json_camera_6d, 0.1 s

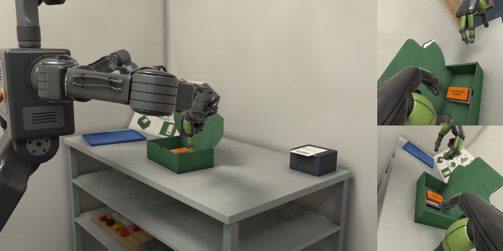R -3 51 1255, -6 88 46, -20 -47 86, 96, tips 15 -12 123, 23 101 126, 6 106 125, -10 41 67, -22 39 60. L -139 -62 1477, 13 98 16, -94 7 34, 40, tips 15 -19 124, 23 -74 125, 6 -74 125, -10 -40 67, -21 -40 59. Base. Camera 442, 0 -98 -20
{"right": {"position": [-0.003, 0.051, 1.255], "rotation": [-0.977, 0.041, -0.207, -0.203, -0.465, 0.862], "gripper": 0.096, "thumb": [0.015, -0.012, 0.123], "index": [0.023, 0.101, 0.126], "middle": [0.006, 0.106, 0.125], "ring": [-0.010, 0.041, 0.067], "little": [-0.022, 0.039, 0.060]}, "left": {"position": [-0.139, -0.062, 1.477], "rotation": [-0.321, 0.195, -0.927, -0.938, 0.069, 0.340], "gripper": 0.040, "thumb": [0.015, -0.019, 0.124], "index": [0.023, -0.074, 0.125], "middle": [0.006, -0.074, 0.125], "ring": [-0.010, -0.040, 0.067], "little": [-0.021, -0.040, 0.059]}, "base": [0.000, 0.000, 0.000]}

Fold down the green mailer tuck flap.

{"right": {"position": [0.005, 0.044, 1.260], "rotation": [-0.989, -0.033, -0.147, -0.113, -0.485, 0.867], "gripper": 0.094, "thumb": [0.015, -0.004, 0.125], "index": [0.024, 0.101, 0.126], "middle": [0.006, 0.102, 0.126], "ring": [-0.010, 0.041, 0.065], "little": [-0.021, 0.039, 0.060]}, "left": {"position": [-0.131, -0.088, 1.484], "rotation": [-0.223, 0.201, -0.954, -0.966, 0.088, 0.245], "gripper": 0.040, "thumb": [0.015, -0.019, 0.124], "index": [0.023, -0.074, 0.125], "middle": [0.006, -0.075, 0.125], "ring": [-0.010, -0.040, 0.067], "little": [-0.021, -0.040, 0.059]}, "base": [0.000, 0.000, 0.000]}
